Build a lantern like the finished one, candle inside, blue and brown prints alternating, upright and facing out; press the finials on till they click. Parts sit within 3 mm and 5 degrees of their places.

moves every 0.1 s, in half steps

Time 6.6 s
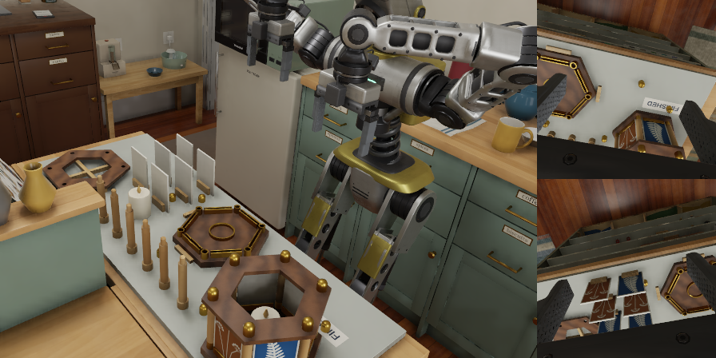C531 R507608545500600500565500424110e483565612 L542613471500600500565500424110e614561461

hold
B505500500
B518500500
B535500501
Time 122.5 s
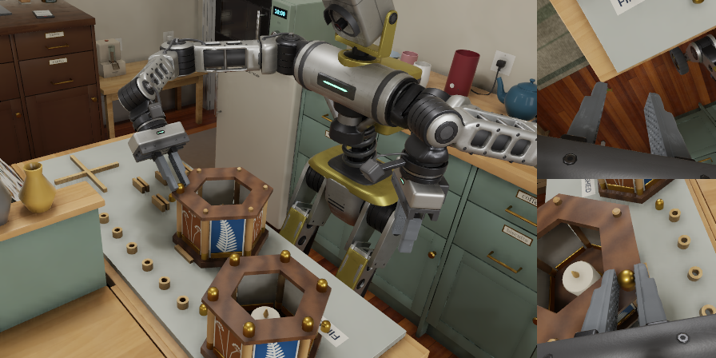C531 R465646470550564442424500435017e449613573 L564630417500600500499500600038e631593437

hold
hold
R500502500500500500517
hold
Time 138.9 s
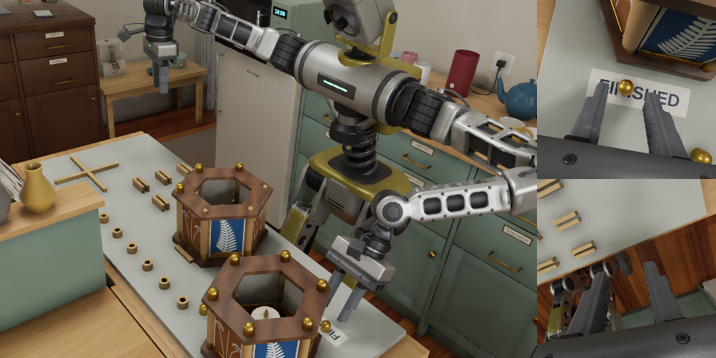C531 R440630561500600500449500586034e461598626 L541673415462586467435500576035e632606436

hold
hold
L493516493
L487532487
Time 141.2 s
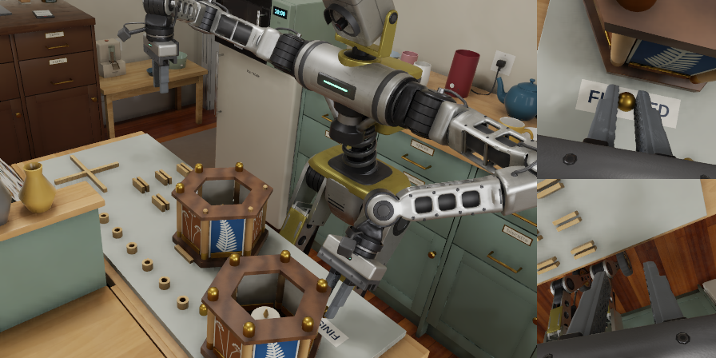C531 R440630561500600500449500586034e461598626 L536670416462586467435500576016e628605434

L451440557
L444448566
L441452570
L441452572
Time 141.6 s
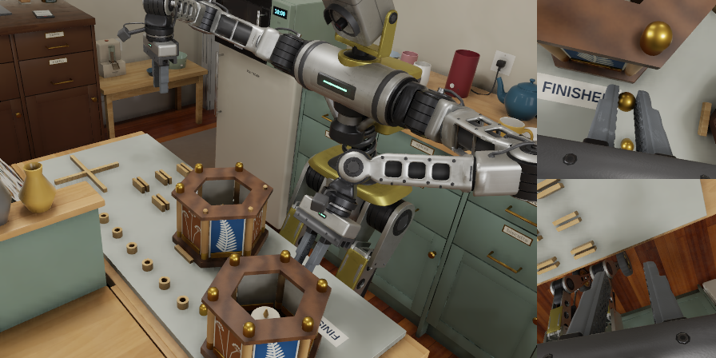C531 R440630561500600500449500586034e461598626 L524659430462586467435500576016e616600430

L441450570
L441450570e415458494
L441450570e412454503
Re502494500 L443450570e414454508
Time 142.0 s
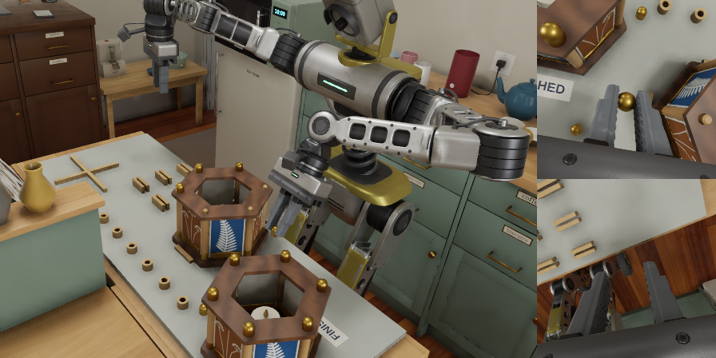C531 R440630561500600500449500586034e461598626 L512648445462586467435500576016e598591429

L443450570e413458517
L444456566e418462520
L457484550
L473512531
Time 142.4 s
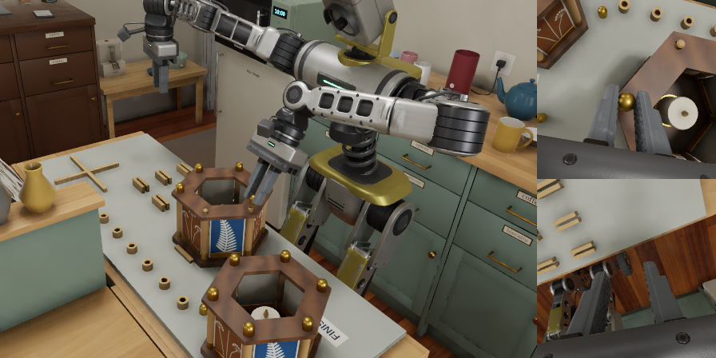C531 R440630561500600500449500586034e461597626 L501642457462586467435500576016e581584432

R502500498 L489518513
hold
hold
hold
L502504500
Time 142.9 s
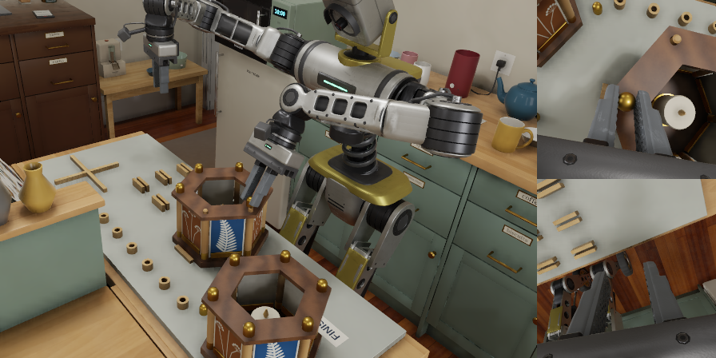C531 R440630561500600500449500586034e461597626 L501644458462586467435500576016e578584433

L502510500
L502514500
L502516500
hold
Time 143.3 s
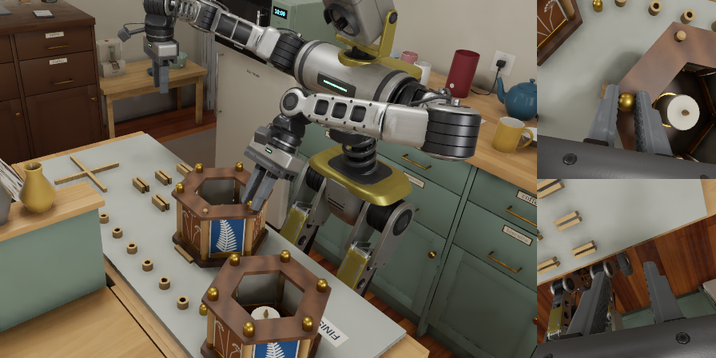C531 R440630561500600500449500586034e461597626 L501646458462586467435500576016e578586432

L500504500
hold
hold
L500502500500500500518
hold
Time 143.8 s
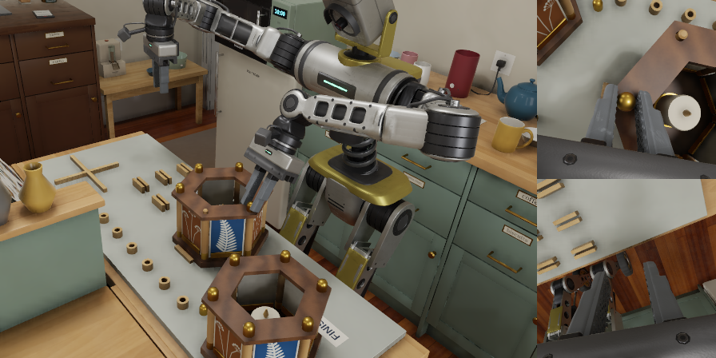C531 R440630561500600500449500586034e461597626 L501647458462586467435500576033e578586432

hold
hold
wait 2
L513476511505512493500
L528460521513524485500
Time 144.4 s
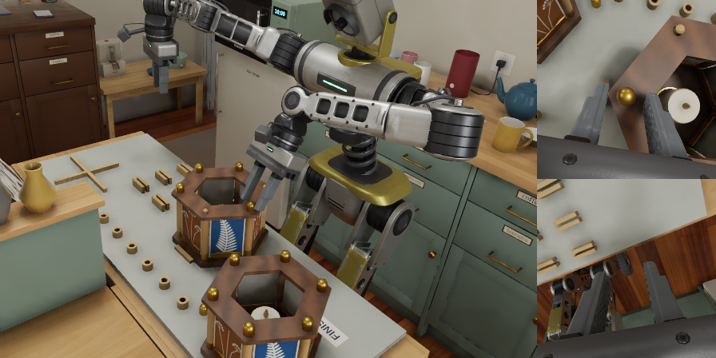C531 R440630561500600500449500586034e461597626 L503644459463588471439500579034e579585432

L552478513516536476500
L568514497515542472500
L573546483513540473500
R500500500 L570566473512536475500
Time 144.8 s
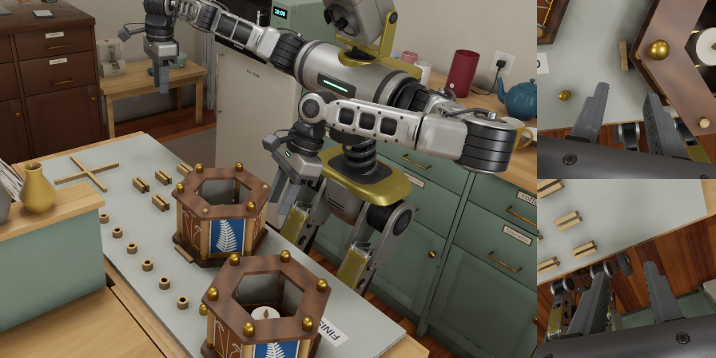C531 R440630561500600500449500586034e461597626 L516648458475596490464500593034e592589429

L565576465508532477500e553538491
L560576460506532477500e546534494
L556574454504532478500e532532497
L549574451504530478500e520526498
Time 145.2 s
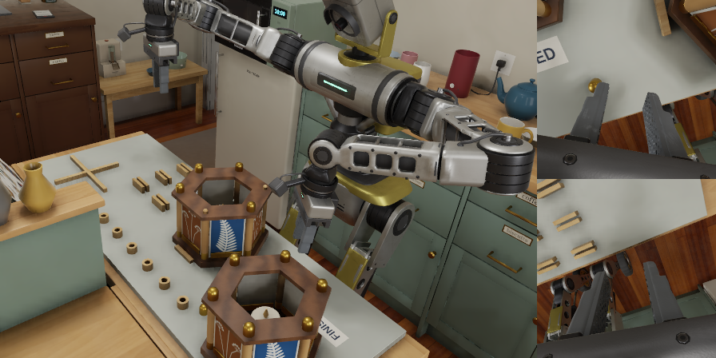C531 R440630561500600500449500586034e461597626 L529664449490600499486500599034e601596428

L539564452502526480500e512524497
L528550459500520484500e502518498
L516528476499512490500
L505510493
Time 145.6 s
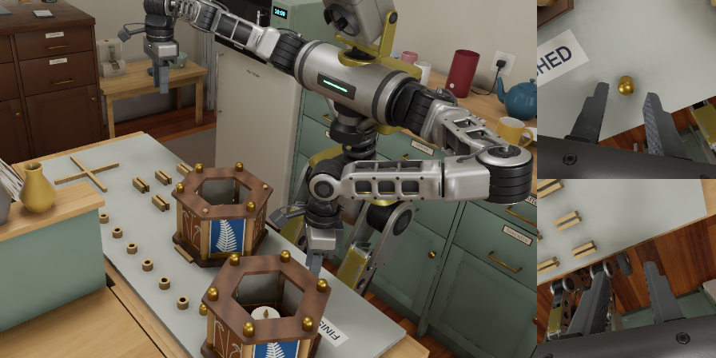C531 R440630561500600500449500586034e461597626 L534673443500600500499500600034e603600427

hold
hold
L500518500
L500534500
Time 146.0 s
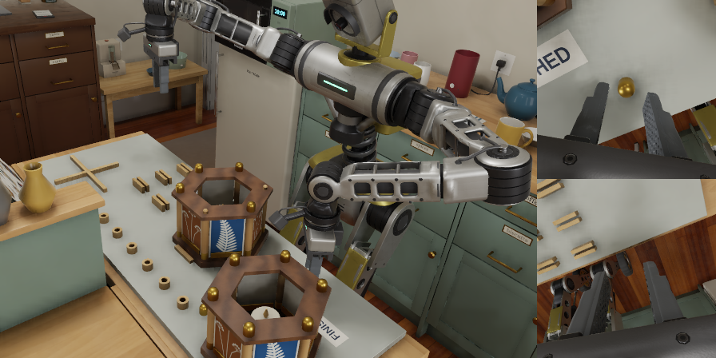C531 R440630561500600500449500586034e461597626 L534676443500600500499500600034e602601427

L500536500
L500528500
L500516500
hold
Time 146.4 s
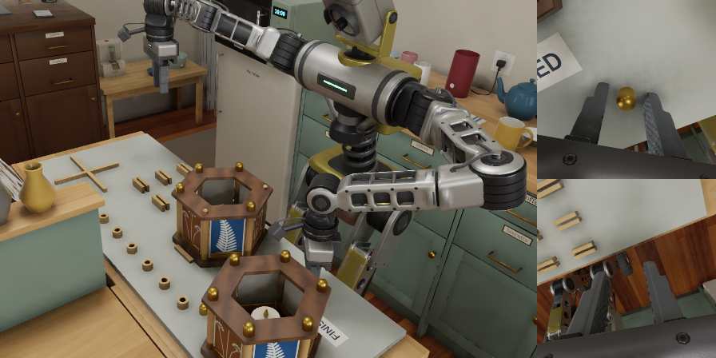C531 R440630561500600500449500586034e461597626 L534681443500600500499500600034e601603427

hold
L500498500500500500474
hold
hold
L500500500
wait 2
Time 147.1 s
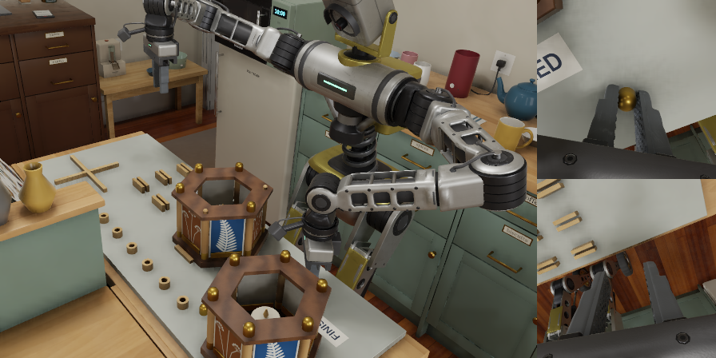C531 R440630561500600500449500586034e461597626 L534680443500600500499500600017e601603427

L500478500
L498454502
L493430511
L486418521
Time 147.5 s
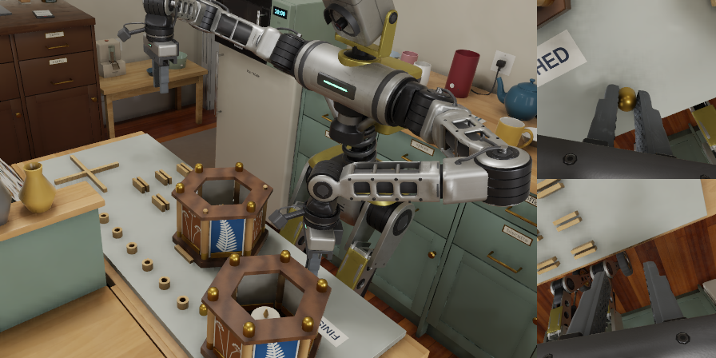C531 R440630561500600500449500586034e461597626 L534672443500600500498500600017e602600427

L472418541e472462503
L459426558e448456505
L453438571e433458509
L449446575
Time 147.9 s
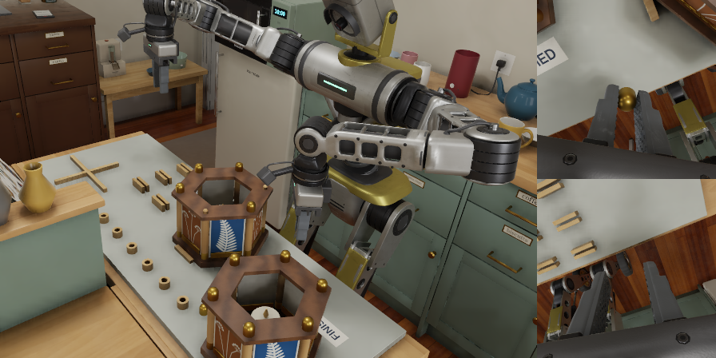C531 R440630561500600500449500586034e461597626 L526656455500600500499500600017e593592428

L447450578
L447452578
L448452580
L449456575
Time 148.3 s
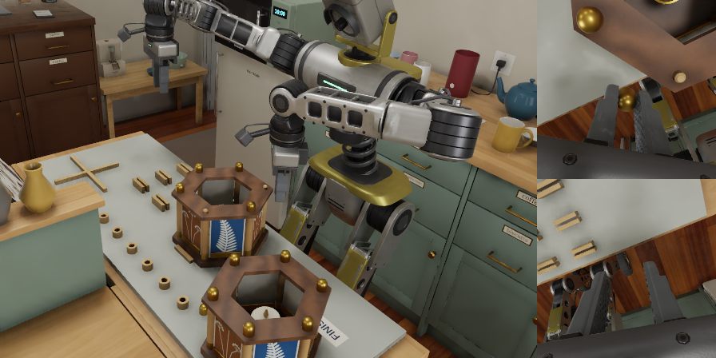C531 R440630561500600500449500586034e461597626 L515645471501600500498500600017e576585433

L461482556
L475512535e465494515
L489518515
hold
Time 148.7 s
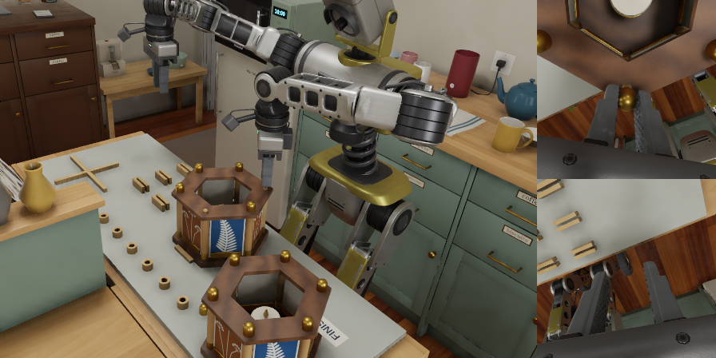C531 R440630561500600500449500586034e461597626 L509645480501600500498500600017e567582437

hold
hold
L500504498
L500508498
